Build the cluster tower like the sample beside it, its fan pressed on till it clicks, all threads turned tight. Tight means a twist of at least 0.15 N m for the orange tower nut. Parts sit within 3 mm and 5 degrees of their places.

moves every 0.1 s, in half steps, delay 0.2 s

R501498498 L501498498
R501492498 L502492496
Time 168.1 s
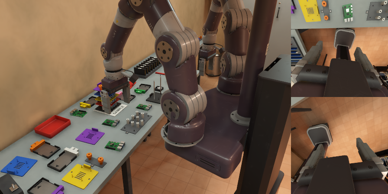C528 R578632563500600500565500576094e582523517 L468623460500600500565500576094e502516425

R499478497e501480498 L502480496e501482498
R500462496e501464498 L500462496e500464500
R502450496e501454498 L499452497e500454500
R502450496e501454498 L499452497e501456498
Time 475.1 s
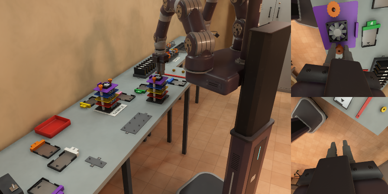C528 R589637644500600500480500598021e605520612 L518650607500600500446500584023e533539565

L500498496500544500500
L500498496500540500500
L500498496500542500500
L500498496500546500500
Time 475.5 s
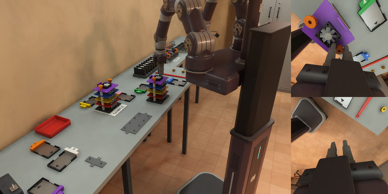C528 R589637644500600500480500598021e605520612 L518650607500600500488500599023e533539565

L500498496501574498500
L500498496501604498500
L500498496500620500500
L500500496500624500500
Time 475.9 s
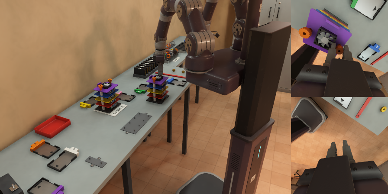C528 R589638644500600500480500598021e605520612 L518650607500600500532500595023e533538565

L500500496500624500500
L498500495500626500500
L498500495500626500500
L498500495500624500500
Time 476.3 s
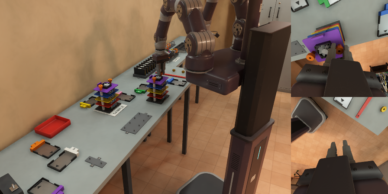C528 R589638644500600500480500598021e605520612 L518650607500600501594500535023e533538565

L498500495500624500500
L498500495500624500500
L497500496500626500500
L497500496500618500500
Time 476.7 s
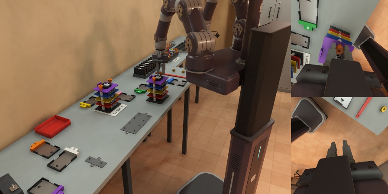C528 R589637644500600500480500598021e605520612 L518650607500600501586500449023e533538565

L496500495500590500500
L496500495499560502500
L498500495499546502500
L498500495500542500500
